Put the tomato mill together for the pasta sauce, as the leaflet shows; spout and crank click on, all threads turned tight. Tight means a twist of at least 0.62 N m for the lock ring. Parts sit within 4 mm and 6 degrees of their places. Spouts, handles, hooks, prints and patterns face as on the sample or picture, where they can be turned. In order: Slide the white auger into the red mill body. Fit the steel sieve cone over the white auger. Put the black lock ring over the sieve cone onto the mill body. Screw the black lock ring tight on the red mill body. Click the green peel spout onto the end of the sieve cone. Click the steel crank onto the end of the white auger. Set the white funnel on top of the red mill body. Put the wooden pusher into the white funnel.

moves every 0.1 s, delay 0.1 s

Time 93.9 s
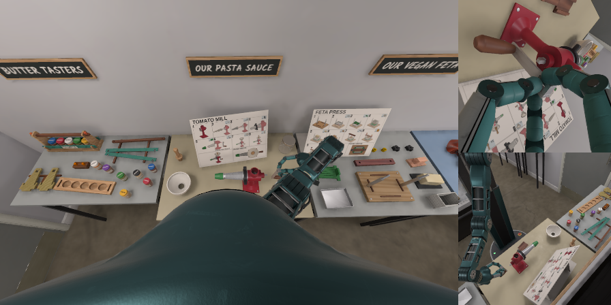C560 R560684328426568499432426499006t500501648i515509651m487508651e542624284

R491516500498500495500i460484466m539483465
R487521500498499494500i460484466m539483465
R487520500499499494500t500506497i460484466m539484465
R489517501499500495500t500505497i460484466m539484465
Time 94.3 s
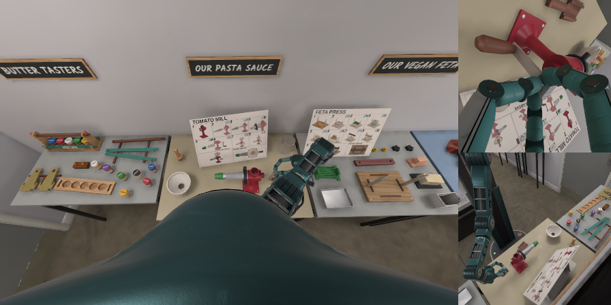C560 R557690328431572497428431500006t500500648i515509651m487508651e538627284

R490510500499500497500i460484466m539484465
R490504500i460485466m539484465
R489501499i460485466m539484465
R490500499i460485466m539484465
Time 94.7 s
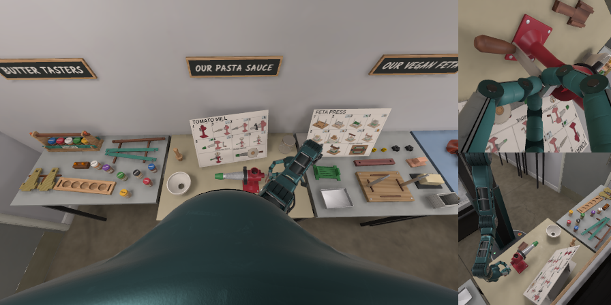C560 R552695328434575496425434501006t500500648i515509651m487508651e533631282

R492500500i460485467m539484465
R494500500i460485467m539484465
R497499500i460485467m539484465
Ri460485466m539484465
